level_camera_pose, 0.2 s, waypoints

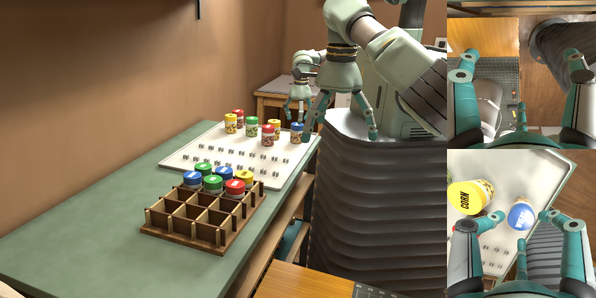R 319 479 1545, 0 100 0, 84 0 -54, 64, tips 0 -40 147, 35 20 146, -34 20 146. L 238 266 777, 0 100 0, -8 0 100, 142, tips 0 82 147, 71 -41 147, -71 -41 147. Base. Camera 594, 0 37 93, 100 0 0
R580620636500600500584500446064t500500500i500500500m500500500 L559567444500600500492500600142t500500500i500500500m500500500 B500500500

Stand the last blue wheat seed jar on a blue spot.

R580624636500600500584500446060t500504500i497498500m503498500
